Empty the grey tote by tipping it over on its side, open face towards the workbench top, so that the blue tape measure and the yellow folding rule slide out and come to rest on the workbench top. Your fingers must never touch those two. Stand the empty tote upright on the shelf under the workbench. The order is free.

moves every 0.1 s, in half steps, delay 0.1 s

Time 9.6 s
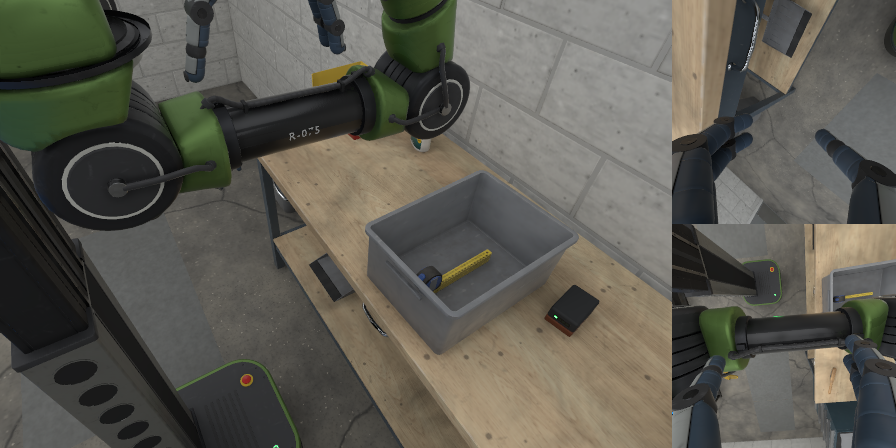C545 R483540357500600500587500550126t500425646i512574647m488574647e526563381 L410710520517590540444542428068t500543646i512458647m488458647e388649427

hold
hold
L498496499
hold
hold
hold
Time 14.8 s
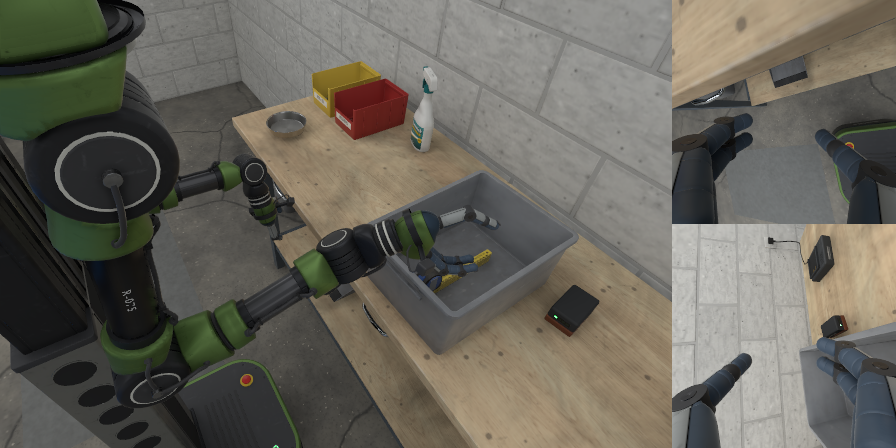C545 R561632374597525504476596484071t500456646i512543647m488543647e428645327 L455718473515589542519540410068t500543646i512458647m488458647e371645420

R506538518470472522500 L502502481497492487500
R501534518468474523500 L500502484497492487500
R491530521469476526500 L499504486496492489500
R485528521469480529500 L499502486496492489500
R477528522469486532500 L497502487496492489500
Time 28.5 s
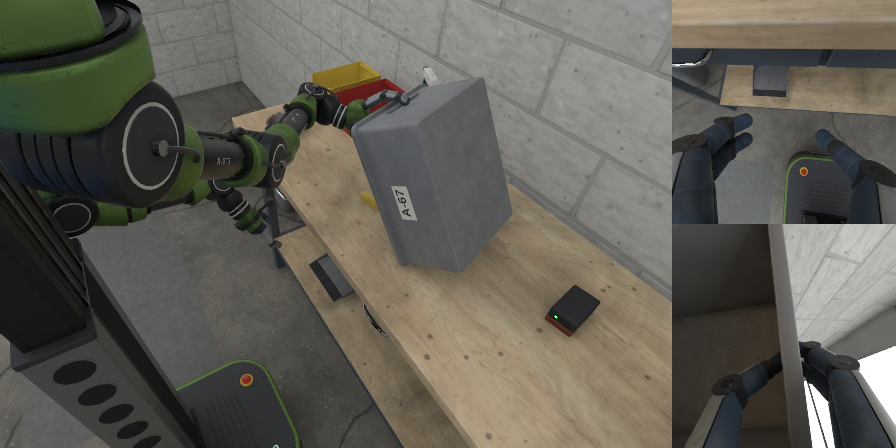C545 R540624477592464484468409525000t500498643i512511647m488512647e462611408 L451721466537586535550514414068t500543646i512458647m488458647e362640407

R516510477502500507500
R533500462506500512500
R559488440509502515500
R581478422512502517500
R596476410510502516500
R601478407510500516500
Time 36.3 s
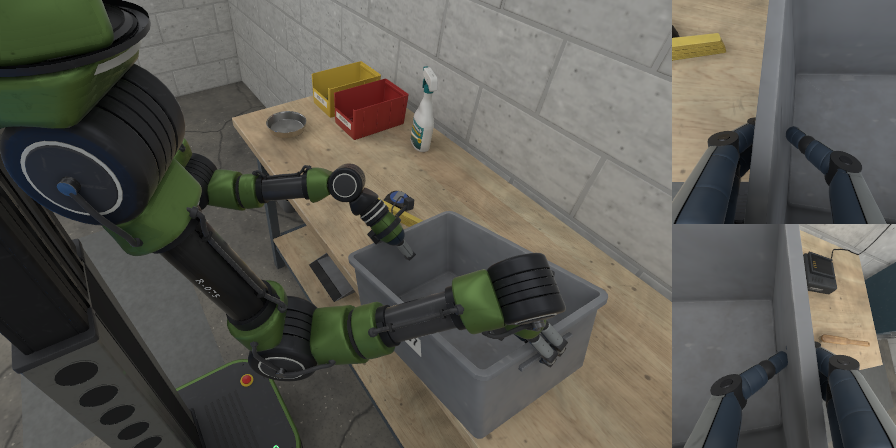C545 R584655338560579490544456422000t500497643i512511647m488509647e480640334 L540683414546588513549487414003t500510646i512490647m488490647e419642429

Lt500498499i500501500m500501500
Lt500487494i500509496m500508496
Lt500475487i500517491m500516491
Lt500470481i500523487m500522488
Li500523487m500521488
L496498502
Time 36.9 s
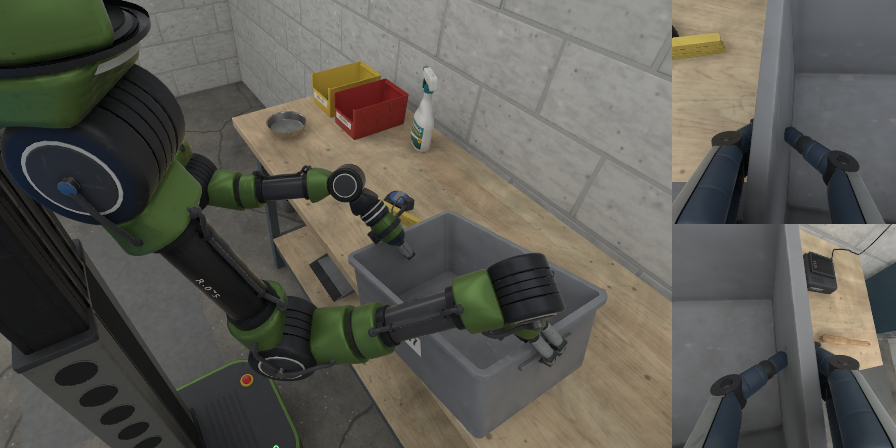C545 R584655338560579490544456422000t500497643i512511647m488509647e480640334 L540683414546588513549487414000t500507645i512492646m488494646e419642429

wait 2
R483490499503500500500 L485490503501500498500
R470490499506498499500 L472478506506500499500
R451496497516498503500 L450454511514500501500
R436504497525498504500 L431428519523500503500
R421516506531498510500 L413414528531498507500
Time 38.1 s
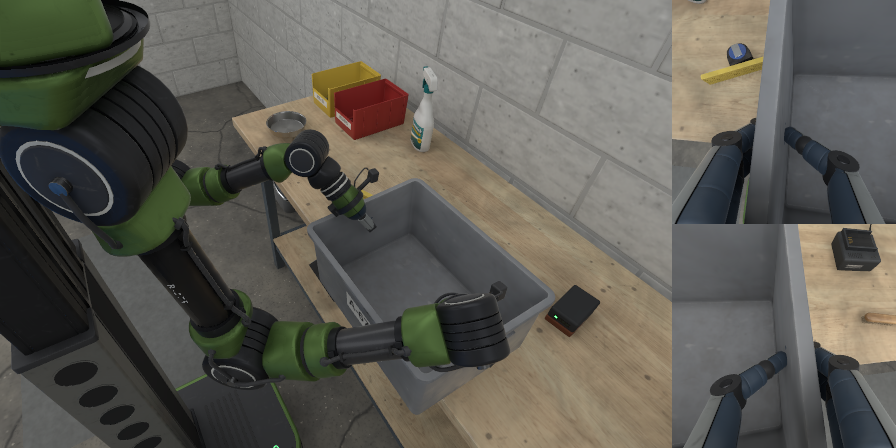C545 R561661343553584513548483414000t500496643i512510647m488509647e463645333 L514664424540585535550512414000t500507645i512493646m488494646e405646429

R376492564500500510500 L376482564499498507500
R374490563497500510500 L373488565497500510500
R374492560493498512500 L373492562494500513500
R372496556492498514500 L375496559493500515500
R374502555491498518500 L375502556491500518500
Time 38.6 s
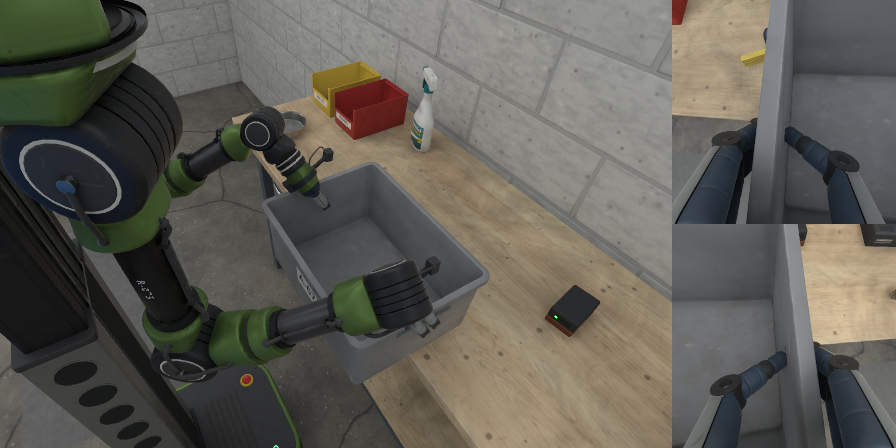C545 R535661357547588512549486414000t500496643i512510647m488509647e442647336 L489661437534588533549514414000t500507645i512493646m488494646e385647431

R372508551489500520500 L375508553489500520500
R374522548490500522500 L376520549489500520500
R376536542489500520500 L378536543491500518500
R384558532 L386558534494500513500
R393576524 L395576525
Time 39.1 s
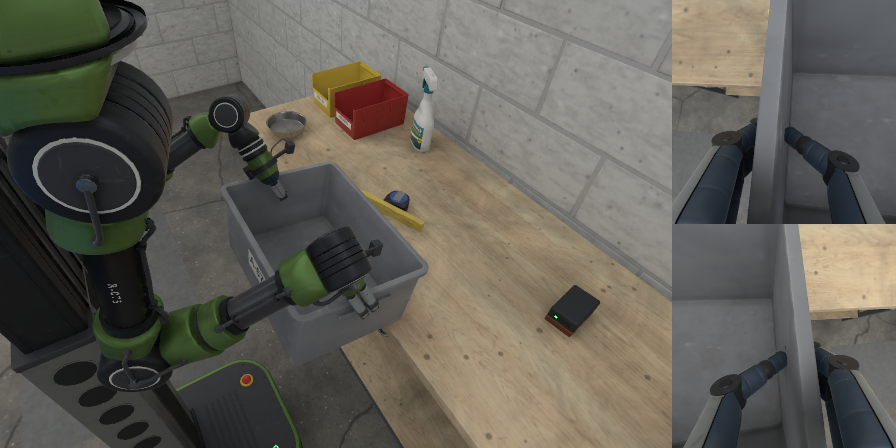C545 R509666367535594505551486415000t500496643i512510647m488509647e423645331 L463666447522594526547513413000t500507645i512493646m488494646e367644425

R403594515503498497500 L405594516503498497500
R414604508509498489500 L416604509507498488500
R425612504511498483500 L425610504512500482500
R434610498514500480500 L436608500514500480500
R448592497511500480500 L452590499512500482500
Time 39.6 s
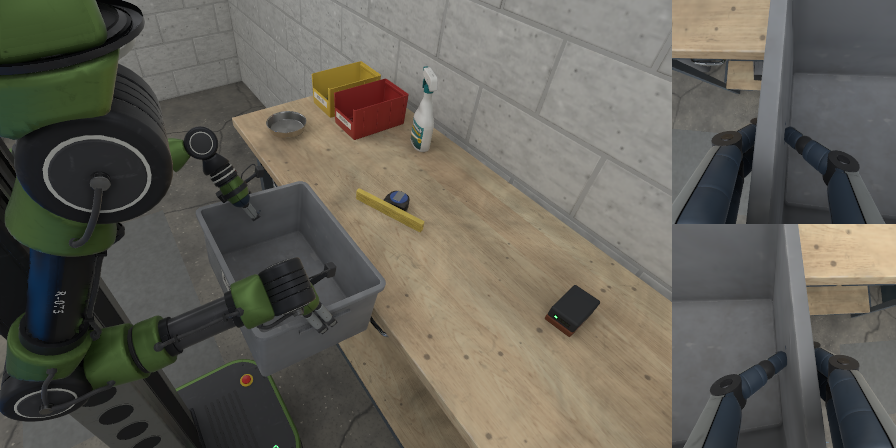C545 R491687370539592508551486415000t500496643i512510647m488509647e401634318 L444687450527592529548513414000t500507645i512493646m488494646e347634409

R463566495510500485500 L467564499510500485500t500473483
R480536496505500491500 L483534502
R491516498 L494514501
hold
hold
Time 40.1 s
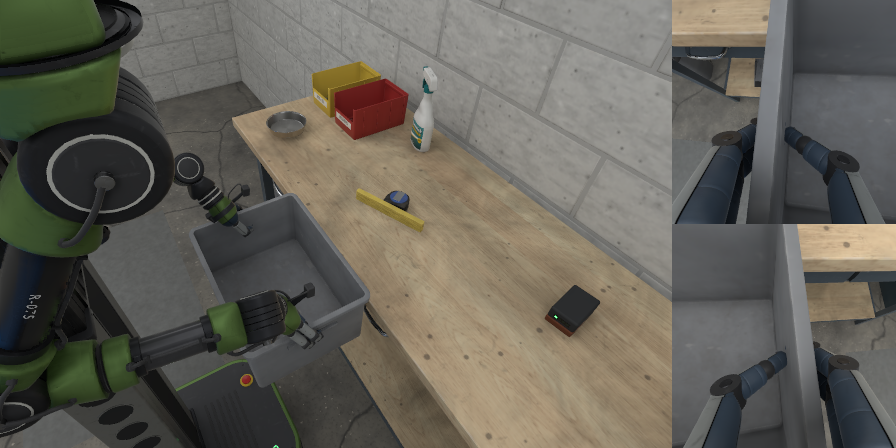C545 R485698370547587513549486414000t500496643i512510647m488509647e393628310 L439698450534588534549514414000t500507645i512493646m488494646e342628400

hold
hold
R498498499 L500496500
R498502499 L500502500
R498510499e497512503 L502508501e501512498
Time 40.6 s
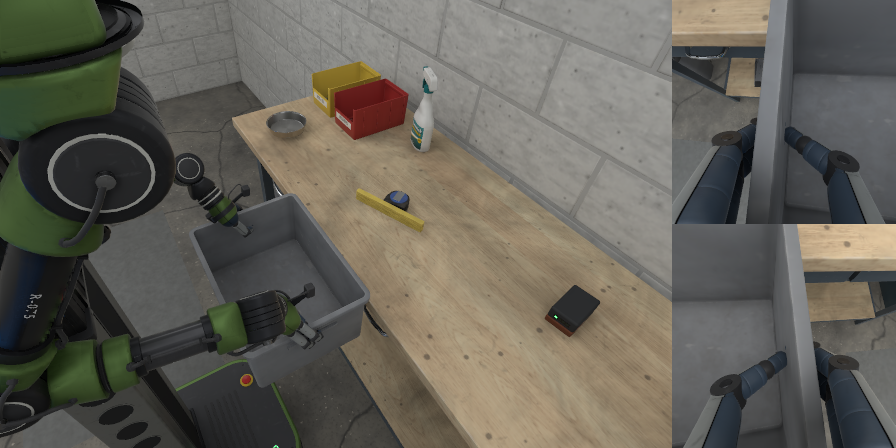C545 R485698370547587512549486414000t500496643i512510647m488509647e393628310 L439698450534588534549514414000t500507645i512493646m488494646e341628400

R498520499e497522503 L502518501e500522500
R498528499e496532502 L502526501e500534500
R498534499e497538500 L502534501e500540500
R498542499e499546502 L500540500e500546500
R498550499e499550502 L502548501e500552500
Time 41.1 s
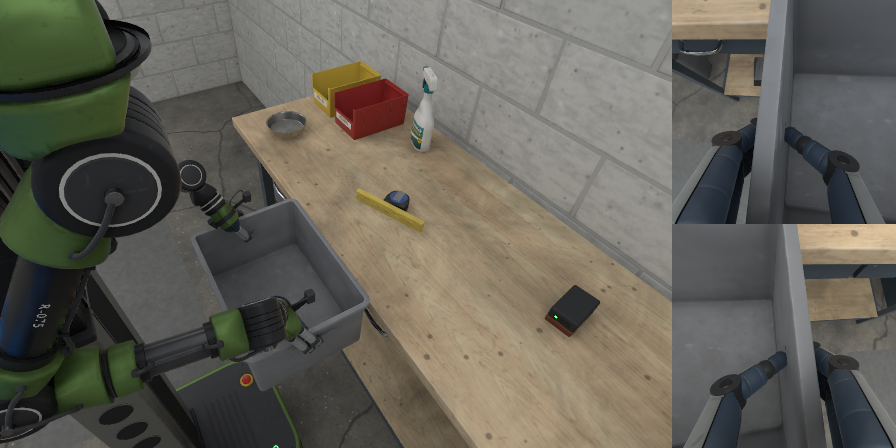C545 R485704370547587513549486414000t500496643i512510647m488509647e393632310 L439704450534588534549514414000t500507645i512493646m488494646e342632400

R498556499e500554503 L502556501e500554500
R498560499e500554503 L502560501e502556501
R501558498e500554503 L502558501e502554501
R501554498e500552503 L500552500e500552500
R498550499e499550502 L500548500e500552500
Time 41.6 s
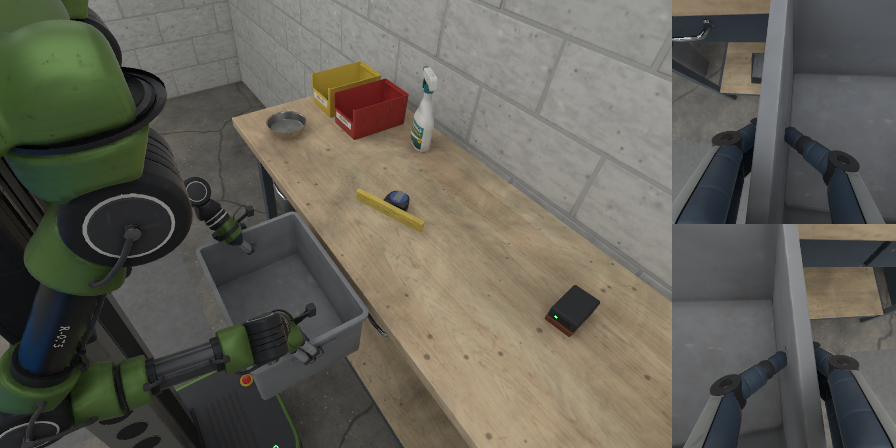C545 R485717370547587513549486414000t500496643i512510647m488509647e393643310 L439717450534588534550514414000t500507645i512493646m488494646e342644400

R498548499t500525483m500480489e497552500 L500546500e500552500
R498550499e497552500 L502548501e500554500
R498550499e497552503 L502550501e500554500
R498550499e497552503 L502548501e500552500
R498550499e497552503 L502548501e500552500
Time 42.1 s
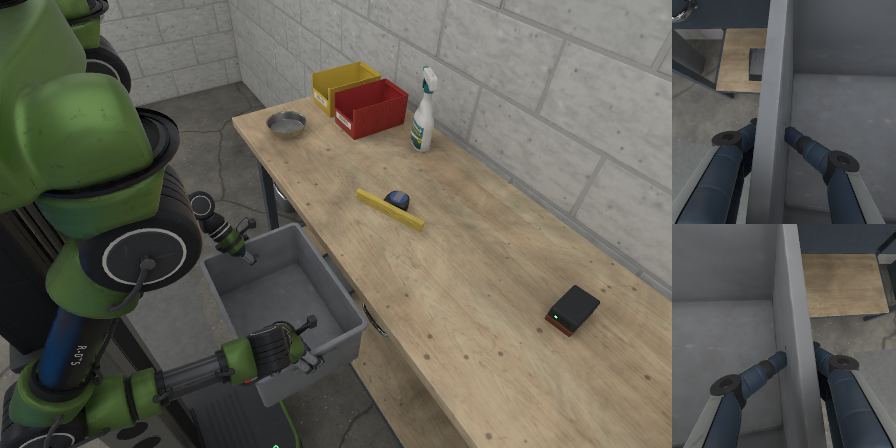C545 R485728370547587513549486414000t500496643i512510647m488509647e393655310 L439728450534588534549514414000t500507645i512493646m488494646e342655400

R498548499e499552502 L502546501i500525485e500552500
R498548499e497552500 L500546500e500552500
R498550499e499552502 L500550500e500554500
R498550499e499552502 L500550500e500554500
R498550499e497552503 L502550501e500554500
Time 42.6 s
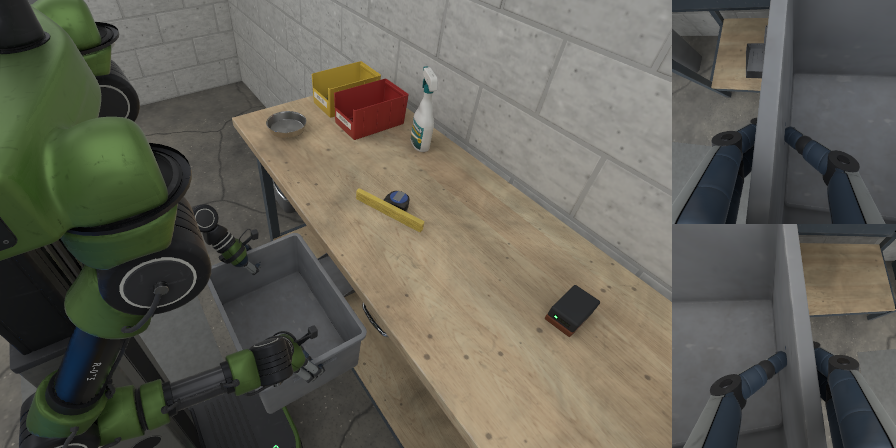C545 R485739370547587513549486414000t500496643i512510647m488509647e393666310 L439739450534588534550514414000t500507645i512493646m488494646e342666400

R498552499e497552503 L502550501e500554500
R498552499e497552503 L502550501e500554500
R498550499e499552502 L502548501e500554500
R498548499e499552502 L502546501e500552500
R498548499e499552502 L502546501e500552500
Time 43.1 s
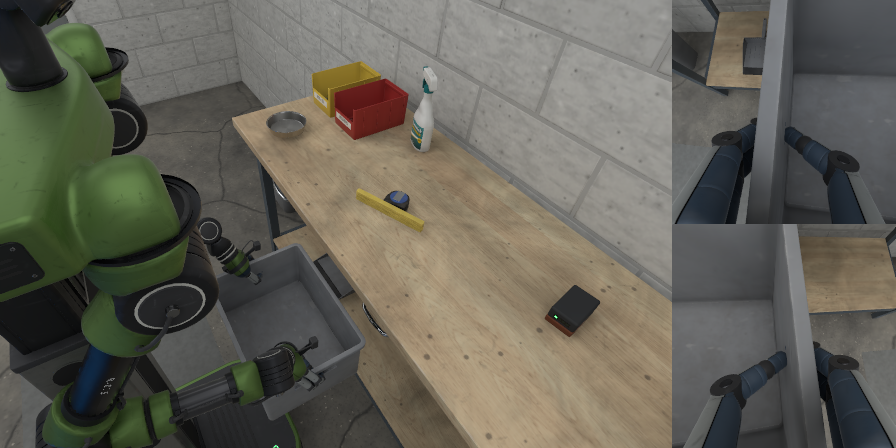C545 R485751370547587513549486414000t500496643i512510647m488509647e393677311 L439751450534588534550514414000t500507645i512493646m488494646e342677400

R498552499e497552503 L500550500e500552500
R500550497e497552503 L500550500e500552500
R500550497e497552503 L500548500e500552500
R498550499e499552502 L502548501t500473484e500552500
R498548499e499552502 L502546501e500552500
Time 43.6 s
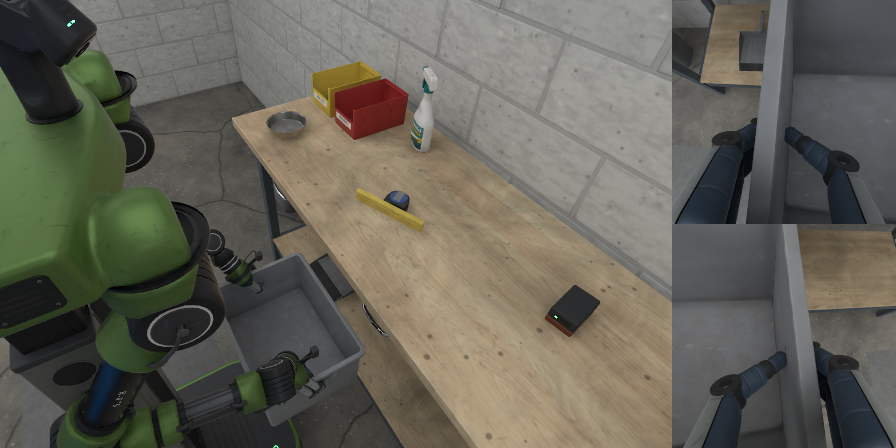C545 R485762370547587513549486414000t500496643i512510647m488509647e393688311 L439762450534588534550514414000t500507645i512493646m488494646e342688400

R498550499e499552502 L502550501e500552500
R498550499e499552502 L502550501e500552500
R498548499e499552502 L502548501e500552500
R498550499e499552502 L502548501e500552500
R498550499e499552502 L502548501e500552500
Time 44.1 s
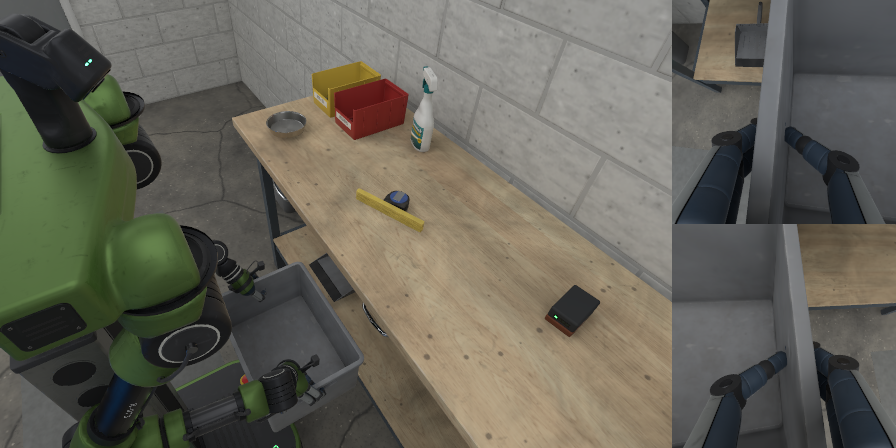C545 R485773370547587513549486414000t500496643i512510647m488509647e393699310 L439773450534588534550514414000t500507645i512493646m488494646e342700400

R498550499e499552502 L500546500e499552502
R498548499e499552502 L502546501e499552502
R498548499e497552503 L500546500e499552502
R498550499e497552503 L502550501e500554500
R498550499e497552503 L500550500e500554500
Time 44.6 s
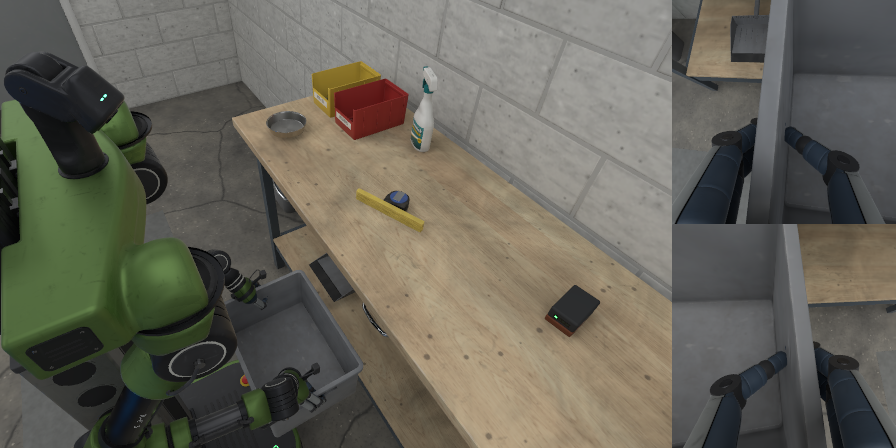C545 R485784370547587513549486414000t500496643i512510647m488509647e393711310 L439784450534588534550514414000t500507645i512493646m488494646e342711400

R498550499e499552502 L502550501e500554500
R498548499e499552502 L502546501e500552500
R498544499e497550500 L502542501e498552499
R498536499e496548502 L502534501e497548500
R500528497e496538502 L500526500e497538500
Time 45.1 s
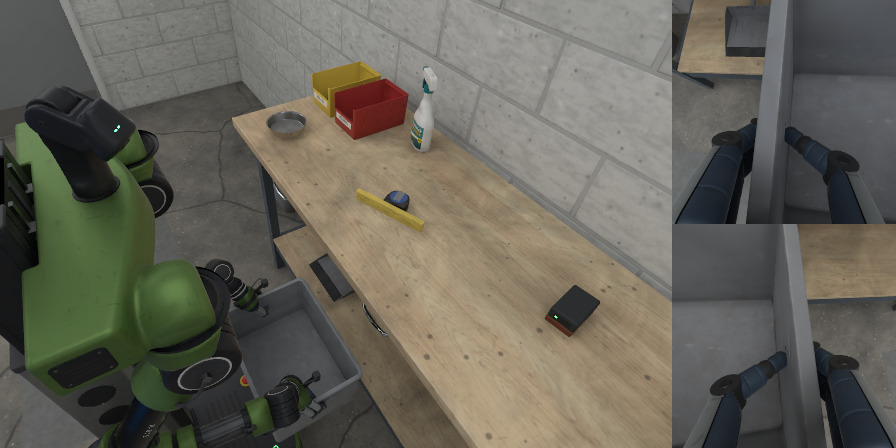C545 R485795370547587513549486414000t500496643i512510647m488509647e393722310 L439794450534588534550514414000t500507645i512493646m488494646e342722400

R500518497e497526503 L500518500e499528502
R498510499
R498504499 L502502501
hold
hold
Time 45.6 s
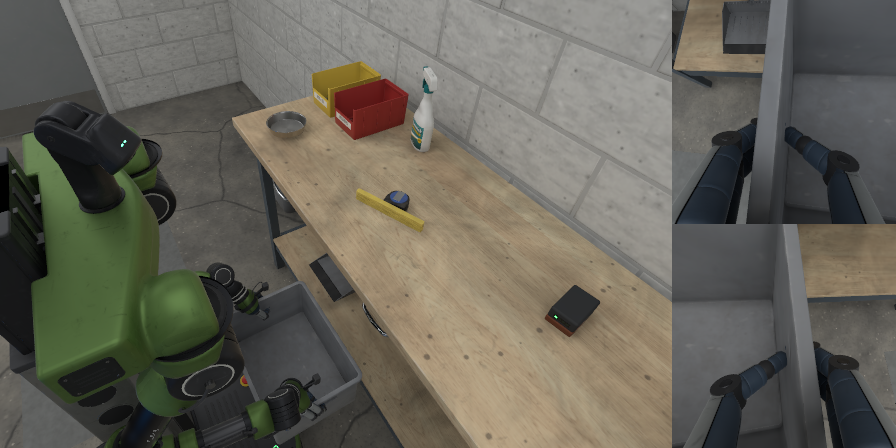C545 R485798370547587513549486414000t500496643i512510647m488509647e393727310 L439798450534588534549514414000t500507645i512493646m488494646e342727399

hold
L502498501
R500506500e499510502 L502506501e500510500
R500520500e499524502 L502520501e500524500
R498538499e499540502 L502538501e500540500
R498554499e499550504 L502552501e502550501
R498562499e500554503 L502558501e502554501
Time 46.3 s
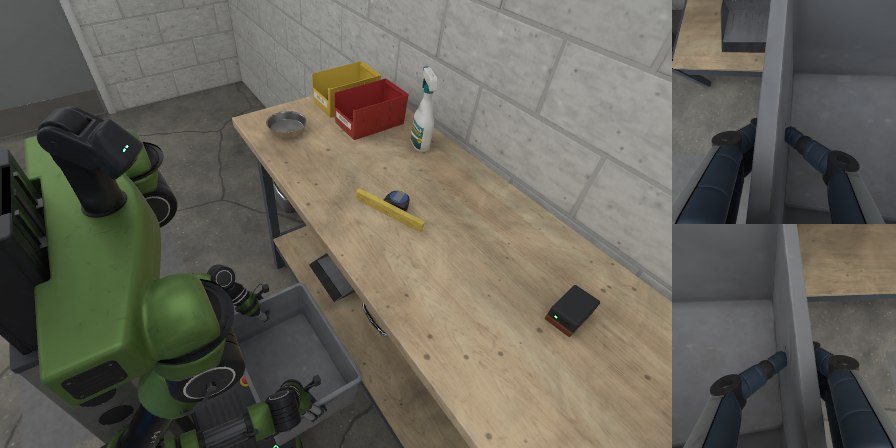C545 R485801370547587513549486414000t500496643i512510647m488509647e393730310 L439801450534588534550514414000t500507645i512493646m488494646e342731399

R500560497e500554503 L502558501e500554503
R500554497e499552502 L502552501e499554502
R498550499e497552503 L502550501e499554502
R498550499e499552502 L502548501e500554500
R498548499e499552502 L500548500e500552500
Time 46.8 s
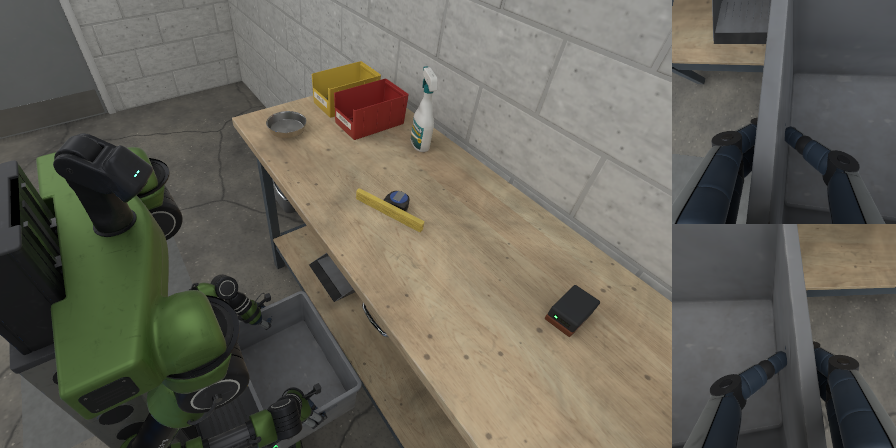C545 R485814370547587513549486414000t500496643i512510647m488509647e393742311 L439814450534588534550514414000t500507645i512493646m488494646e342742400

R498548499e499552502 L500546500e500552500
R498540499e497550500 L500540500e498552499
R498526499e496540502 L502526501e498540499
Lt500474484i500526484
hold
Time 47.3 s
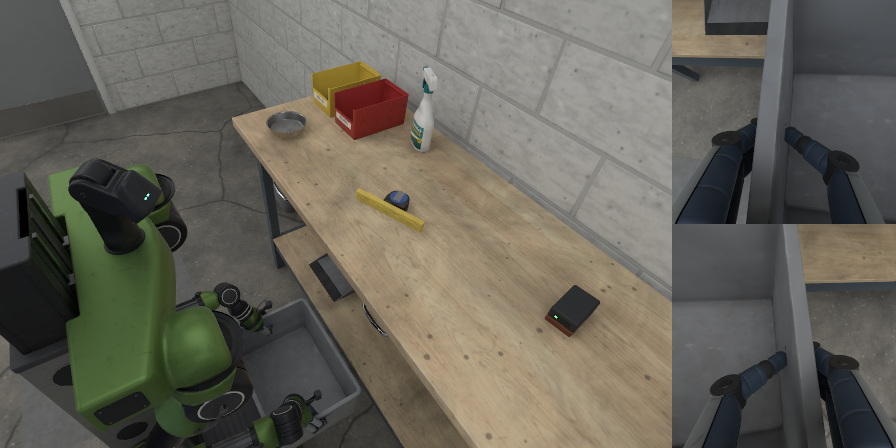C545 R485824370547587513549486414000t500496643i512510647m488509647e393753310 L439824450534588534550514414000t500507645i512493646m488494646e342753399

hold
hold
R503500500 L504496501
R511498506 L514496508
R527498514 L530496517
R555498531 L558496534
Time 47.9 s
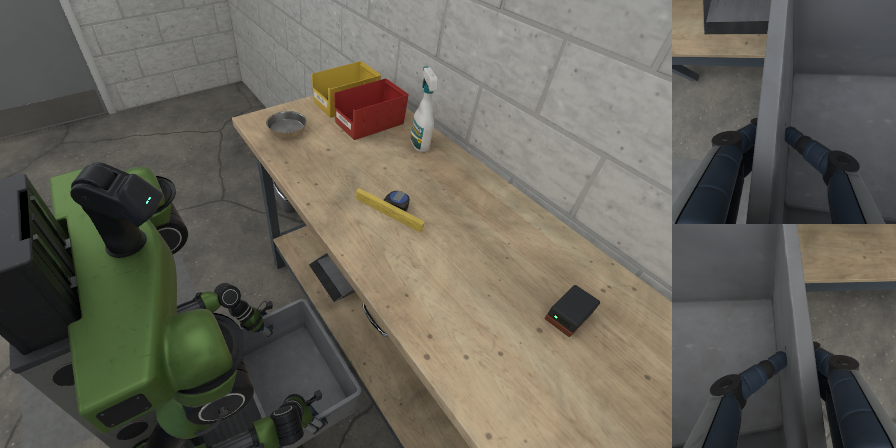C545 R486824370547587512549486414000t500496643i512510647m488509647e393754311 L439824450534588534549514414000t500507645i512493646m488494646e342754400

R582500545 L585496548
R603502557t500526482m500480490 L604500559
R613504563 L615504565
R617508566 L618508567
R618514567 L620512568
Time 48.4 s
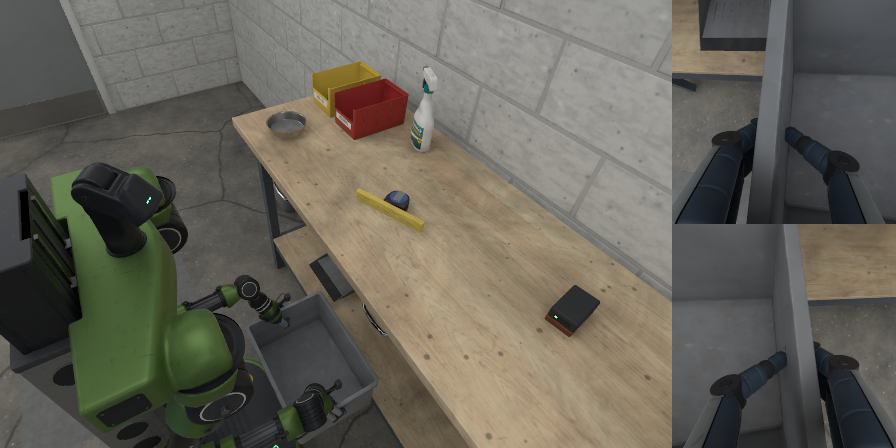C545 R502825379547587512549486414000t500496643i512510647m488509647e409764317 L456825460534588534549514414000t500507645i512493646m488494646e356765410

R618518567 L620516568
R618520564 L620518568
R616522563 L618520567
R616522563 L618520567
R615522565 L618520567
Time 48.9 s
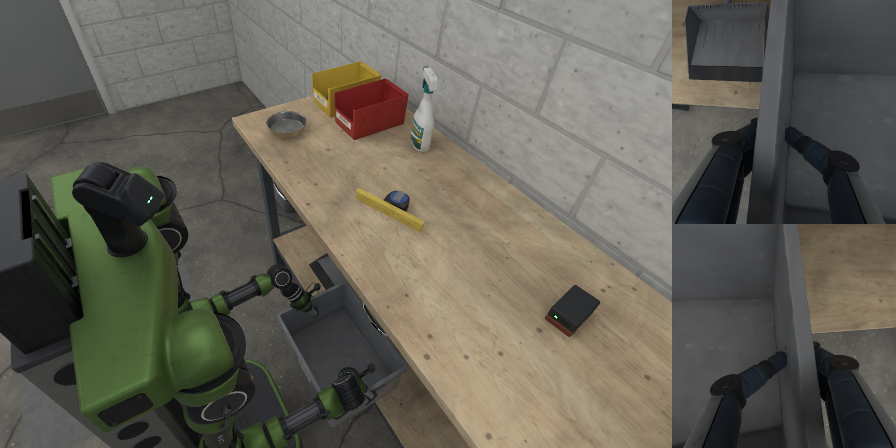C545 R527830394547588512549486414000t500496643i512510647m488509647e434772330 L481830474534588534549514414000t500507645i512493646m488494646e380773426

R617520566 L618518567
R618514564 L618512567
R618510564 L620508568
R618506564 L620502568
R615506565 L618504567
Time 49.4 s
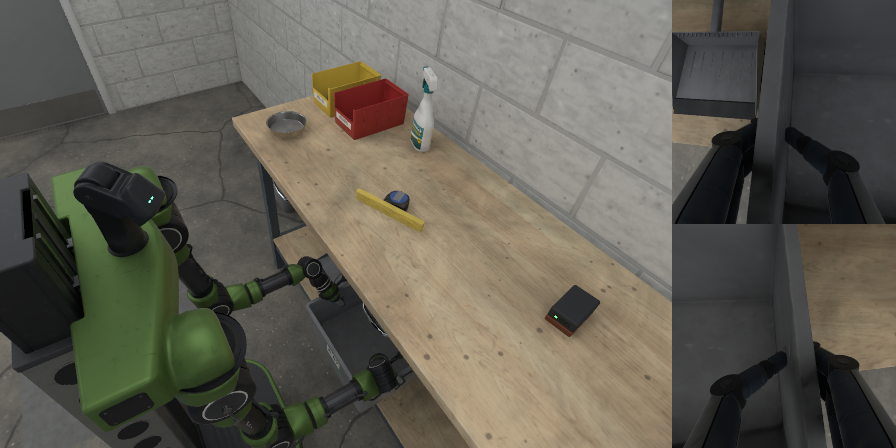C545 R552835408547588512549486414000t500496643i512510647m488509647e460772344 L505835488534588534549514414000t500507645i512493646m488494646e404771441

R606514557 L607512561
R589526549 L592524551
R562530532 L562528535
R536528519 L538524520
R515522507 L517520508
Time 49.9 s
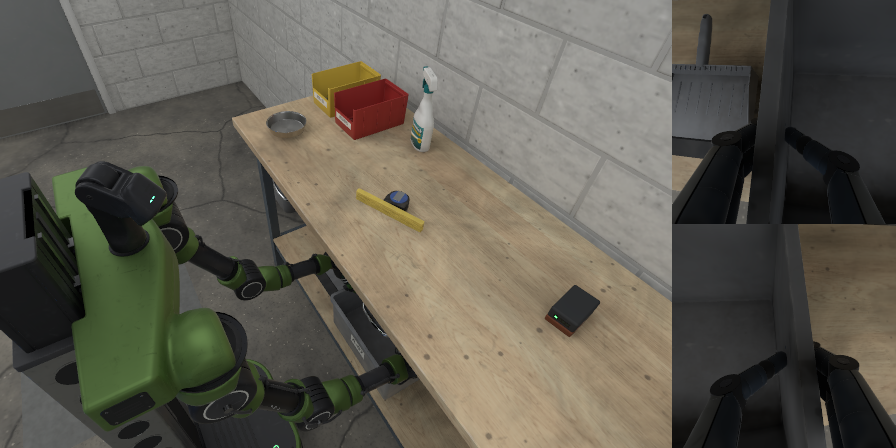C545 R573841420547588512549486414000t500496643i512510647m488509647e483762358 L526841501534588534549514414000t500507645i512493646m488494646e428761455

R504520501 L507516503
R501516498 L502512501
R498518496 L502508501
hold
R497518495
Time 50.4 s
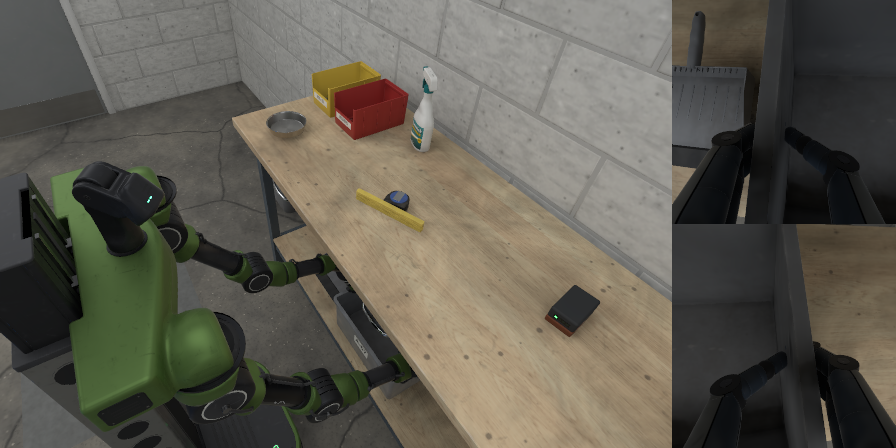C545 R575843422548587513549486414000t500497642i512510647m488509647e488759361 L528845502534588534550514414000t500507645i512493646m488494645e433758458

Rt500523485i500475487m500476487 L501500498
hold
hold
R500498500500500500500 L498498499
hold
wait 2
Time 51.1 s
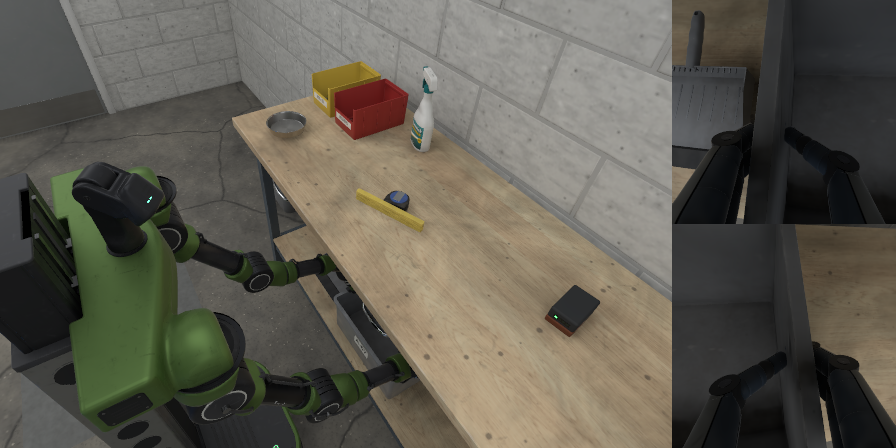C545 R575843422548587512548485414000t500496642i512510646m488509646e488759360 L528846502534588534550514414000t500507645i512493646m488494645e433758458

L498498499
R498496499500500500500 L498494499
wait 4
R498494499 L498494499500500500500
hold
Lt500474485i500527483m500520489
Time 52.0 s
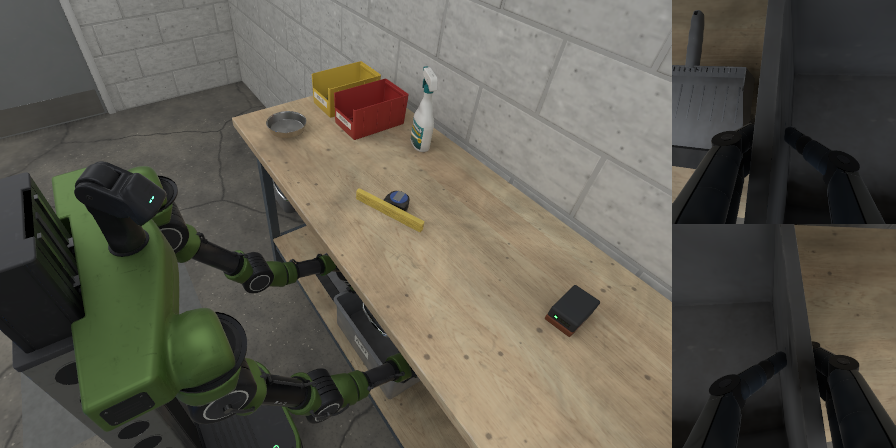C545 R575843422548587512548485414000t500496643i512510647m488509646e487759360 L528845502534588534550514414000t500507645i512493646m488494645e433758458

hold
R498498499t500516491i500484493m500484493 L500498500t500483491i500518490m500514493
Rt500504498i500496498m500496498 Lt500496498i500505498m500503499
Rt500499500i500501500m500501500 Lt500501500i500499500m500499500
Rt500498500i500502500m500502500 L498498499t500502500i500498500m500498500
Rt500497500i500503500m500503500 Lt500503500i500497500m500497500
Rt500495500i500505499m500505499 Lt500505500i500495500m500495500
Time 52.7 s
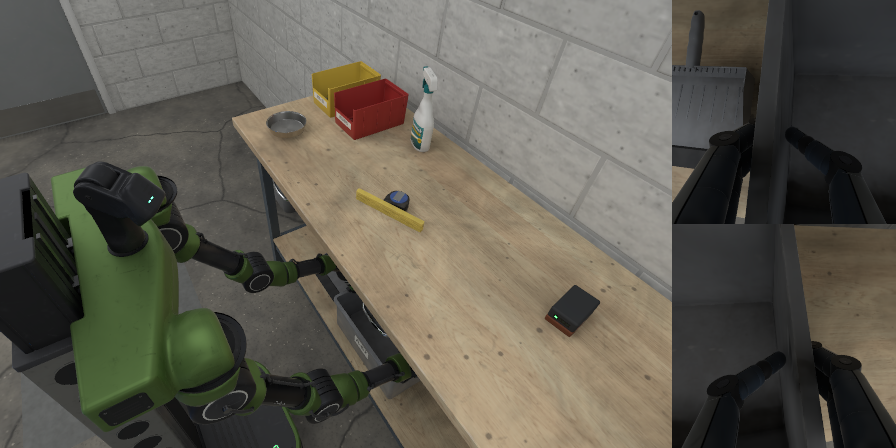C545 R575843422548587512548485414001t500493643i512512647m488511647e487759360 L528845502534588534550514414002t500510645i512490646m488492646e433758458

Rt500482501i500513499m500513499 Lt500514500i500487500m500486500
Rt500476502i500520500m500520500 Lt500521500i500479500m500478500
Rt500472502i500525500m500525500 Lt500525500i500474500m500473500
Rt500477501i500521500m500522500 Lt500522500i500477500m500476500
Lm500484500
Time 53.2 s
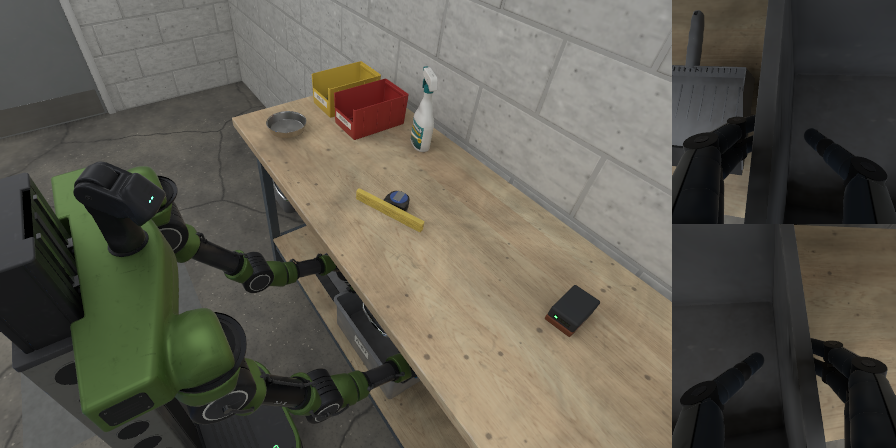C545 R575843422548587512548485414052t500465645i512535647m488534647e487759360 L528845502534588534550514414051t500535646i512467647m488467646e433758458

hold
Lt500503500i500497500
hold
R497498497 L497494497
R491496492500498503500 L493486497
R482486488502498501500 L488470493503500497500
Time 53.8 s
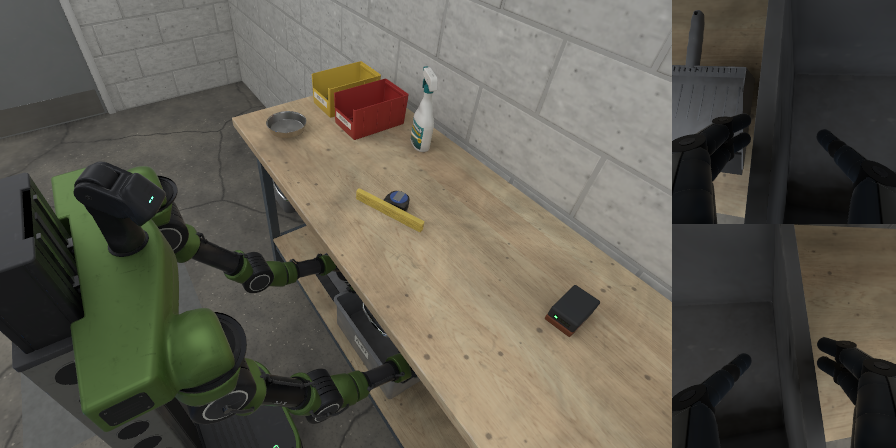C545 R575843422548587512549485414072t500455645i512544646m488544646e487759360 L528845502534588534550514414072t500545646i512456647m488456646e433758458

R471456482505498494500 L476442486505500491500
R456428475508500483500 L462418477510500485500
R442410466513500477500 L442406466513500477500
R426410458514500473500 L427410459517500473500
R412426450515500471500 L411428451517500470500
